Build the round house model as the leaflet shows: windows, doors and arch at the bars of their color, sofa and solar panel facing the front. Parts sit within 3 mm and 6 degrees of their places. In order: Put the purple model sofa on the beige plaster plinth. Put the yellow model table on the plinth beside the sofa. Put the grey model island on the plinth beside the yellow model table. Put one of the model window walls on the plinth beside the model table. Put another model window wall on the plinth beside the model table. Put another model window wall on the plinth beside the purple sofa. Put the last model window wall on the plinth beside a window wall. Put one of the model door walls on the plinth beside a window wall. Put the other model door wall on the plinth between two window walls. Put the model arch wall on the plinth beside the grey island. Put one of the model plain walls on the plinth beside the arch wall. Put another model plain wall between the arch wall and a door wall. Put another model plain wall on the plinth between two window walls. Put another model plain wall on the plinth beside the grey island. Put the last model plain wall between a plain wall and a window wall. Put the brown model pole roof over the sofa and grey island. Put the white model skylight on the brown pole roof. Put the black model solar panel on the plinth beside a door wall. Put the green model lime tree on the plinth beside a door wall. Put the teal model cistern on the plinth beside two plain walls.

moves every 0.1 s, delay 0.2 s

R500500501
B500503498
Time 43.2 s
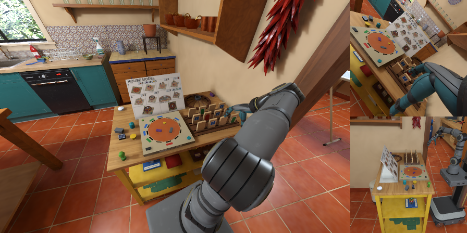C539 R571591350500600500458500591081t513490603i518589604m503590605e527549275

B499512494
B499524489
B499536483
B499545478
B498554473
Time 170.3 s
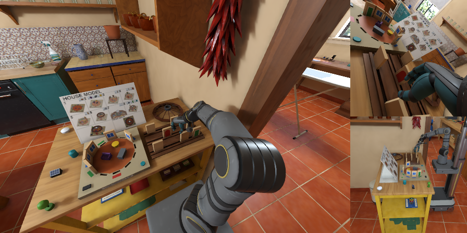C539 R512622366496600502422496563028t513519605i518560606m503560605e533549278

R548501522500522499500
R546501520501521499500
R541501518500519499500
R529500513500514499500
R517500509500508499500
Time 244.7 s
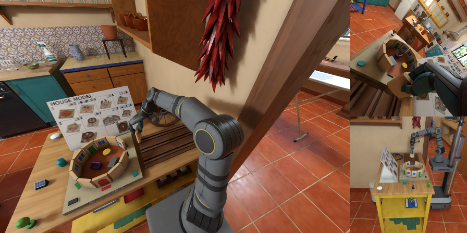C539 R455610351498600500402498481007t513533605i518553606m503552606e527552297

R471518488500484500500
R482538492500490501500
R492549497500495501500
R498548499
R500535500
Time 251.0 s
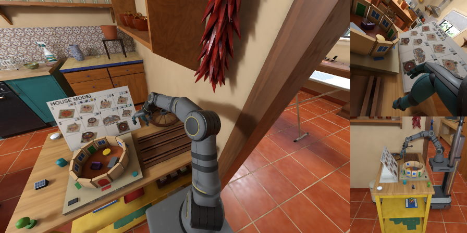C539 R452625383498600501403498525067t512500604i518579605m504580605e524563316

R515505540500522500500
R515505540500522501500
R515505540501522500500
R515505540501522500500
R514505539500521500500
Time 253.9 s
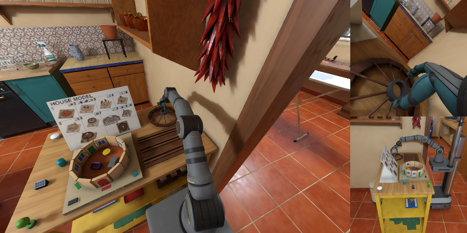C539 R482631430498600503457496590067t512500604i518579605m504580605e517580330

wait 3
R500509500
R500518500499500499500
R501521500
R501517500
R501510500
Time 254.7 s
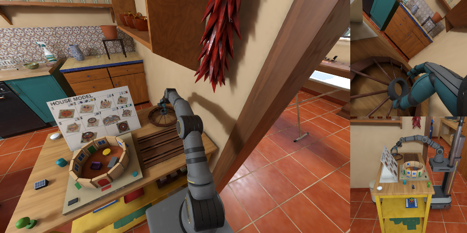C539 R482634430499600503457497590067t512500604i518579605m504580605e517580331

hold
hold
hold
Rt501507500i500495500m500494500
Rt502513501i500490501m499490500
Rt502513501i500490501
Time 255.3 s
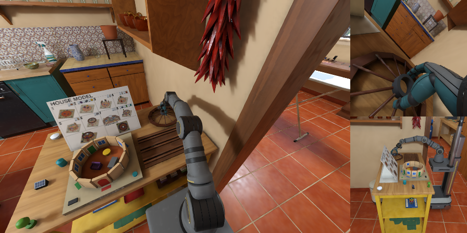C539 R483639430499600502457498590067t512500604i518579605m504580605e517582331

Rt502509500i500490500m500492500
Rt501508499m500493499
Ri499492499m501492499
Rt501509499i499494500m501491499
hold
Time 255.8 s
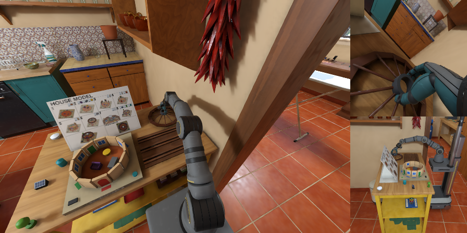C539 R483639430499600502457498590048t514508605i518570606m503569605e517582331

Rm500491499
Ri500496500m500491498
Rm500490498
hold
hold
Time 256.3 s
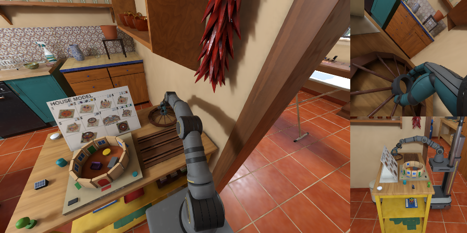C539 R483639430499600502457497590048t515507605i518569606m503566606e517582331

R500490499
R499480495
R496469484
R492463470500499500500
R489459459
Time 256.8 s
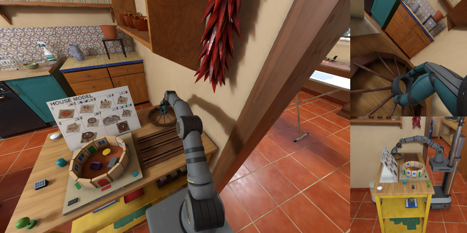C539 R482636429499600502457498590048t516507605i518568606m503565606e517580331

R488459453500499500500
R486462451500498500500
R483465449499497500500
R478469448499495500500
R474473448499494500500
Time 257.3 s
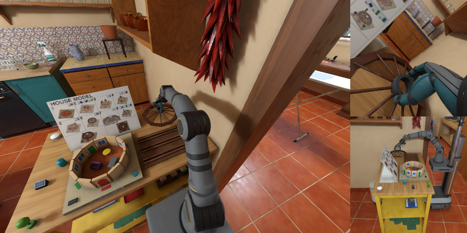C539 R478620412499600503456497590048t516507605i518568606m503565606e518563315

R470478448499492500500
R467482449499490500500
R464485450500490500500
R462488451500490500500
R461490452499491500500
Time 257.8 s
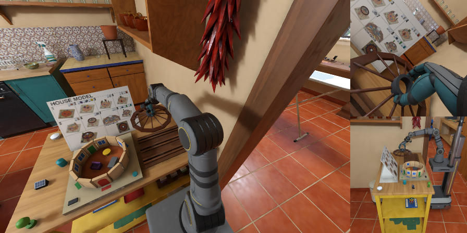C539 R464608387499600502446497584048t516507605i518568606m503565606e518552295

R459491452499492500500
R458492453499494500500
R457492454500496500500
R457494455500496500500
R456496456499495501500
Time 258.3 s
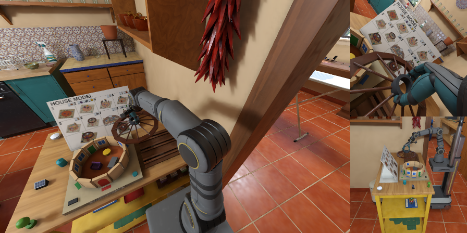C539 R447604367499600502436498577048t516507605i518568606m503565606e517550288

R456500456499492501500
R455503456499490501500
R455507457500487500500
R457511459500485500500
R462517464500486500500
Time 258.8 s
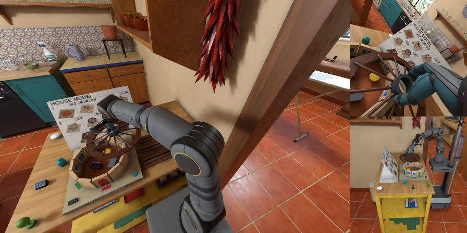C539 R425603345498600501428498569048t516507605i518568606m503565606e512551288

R471521471500488501500
R483519483
R493514493
R499507499499499500500
hold
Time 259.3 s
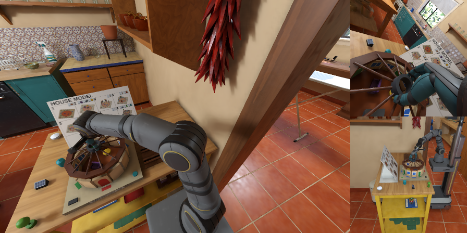C539 R410611331498600502417497555048t516507605i518568606m503565606e507553290

hold
hold
hold
hold
hold
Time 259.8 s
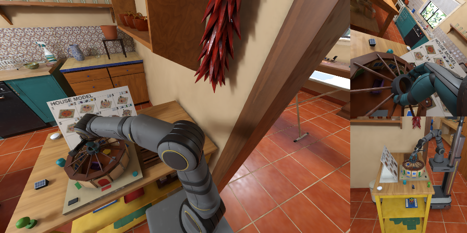C539 R410612331498600501416498555048t516507605i518568606m503565606e507553291

R501501501500498500500
R502502501501496500500
R502502501500496501500
R502501501500497501500
R501503501
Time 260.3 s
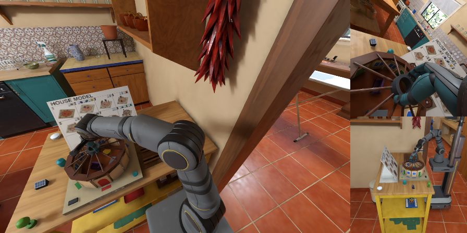C539 R410613331498600501415498553048t516507605i518568606m503565606e507553291

R501506501500499500500
R501508501
R501508501
hold
R501502500
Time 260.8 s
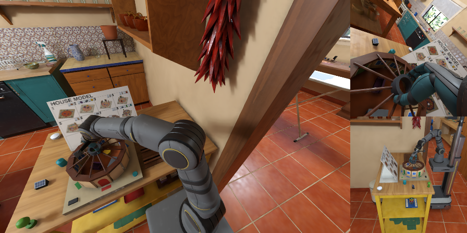C539 R411615331497600501414497551048t516507605i518568606m503565606e507553291

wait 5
Rt500505500i500498500m500499500
Rt500499500i500499500m500499500
Ri500501500m500501500
R500499501t500498500i500502500m500501500
R500494501t500498500i500503500m500502500
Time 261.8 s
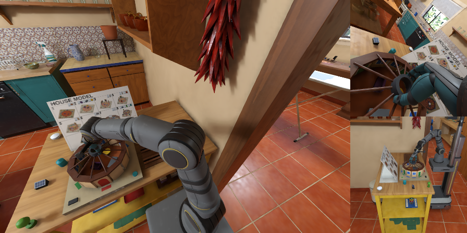C539 R411617331497600501414497551050t516505605i518569606m503566606e507553291

R501487501t500497500i500504500m500503500
R501478500t499492500i500509500m500512500
R501473500t498494500i500508499
R501474501t497497500
R501479501t498501500
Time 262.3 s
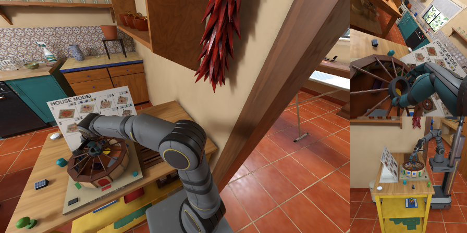C539 R411612331497600501414497551062t516500605i518575606m503573606e508553291

R501487501
hold
Rt499501500
hold
R500500501
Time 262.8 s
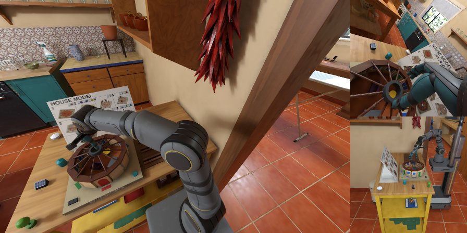C539 R411605331497600501414497551067t513499605i518579605m503579606e509552290

hold
B499502499
B497507497
B494512495
B491517493
B489521490
B487526488
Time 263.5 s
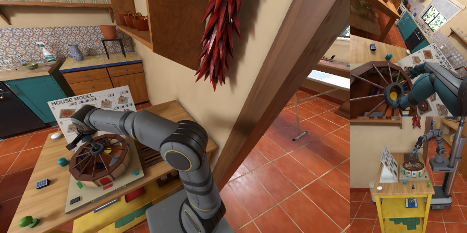C539 R411605331497600501414497551067t513499605i518579605m503579606e508553290

B484530486
B482535485
B480539483
B478543481
B477547478
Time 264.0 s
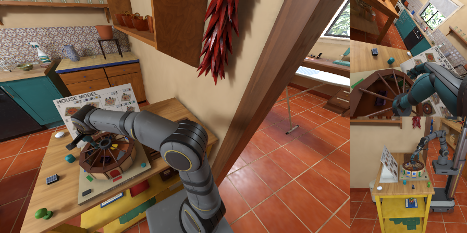C539 R411605331497600501414497551067t513499605i518579605m503579606e508553290

B475551477
B473554476
B472556475
B471559473
B470562472
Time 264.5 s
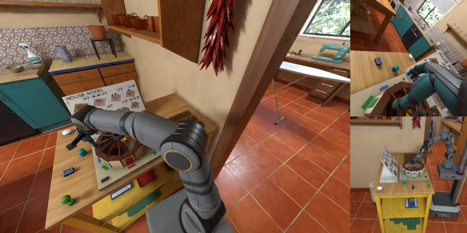C539 R411605331497600501414497551067t513499605i518579605m503579606e508553290

B468564472
B468565471
B467567470
B467568470
B466568470
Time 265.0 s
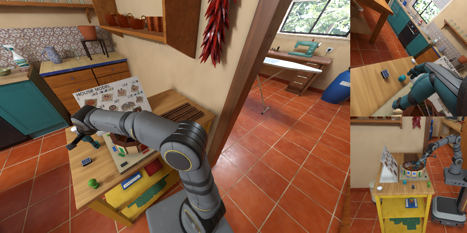C539 R411605331497600501414497551067t513499605i518579605m503579606e510553293

B466568469
B466569469
B467569469
B467568470
B468566471
